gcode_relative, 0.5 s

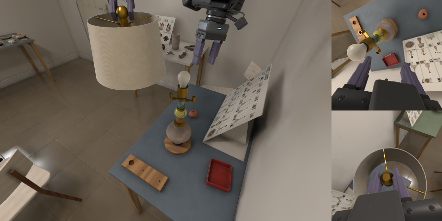R 722 11 1364, 70 15 -70, 22 -98 0, 26. L 574 237 1193, 16 -13 -98, -52 83 -20, 64. Base. Camera 1105 138 1428, -73 -6 -68, -8 100 0

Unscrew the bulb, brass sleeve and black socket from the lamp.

T1 G91 G1 X45.9 Y-95.1 Z-4.5 A0.0 B-0.7 C-3.7 S15.0
T2 G91 G1 X48.9 Y-62.4 Z9.2 A6.8 B7.4 C-39.9 S64.0
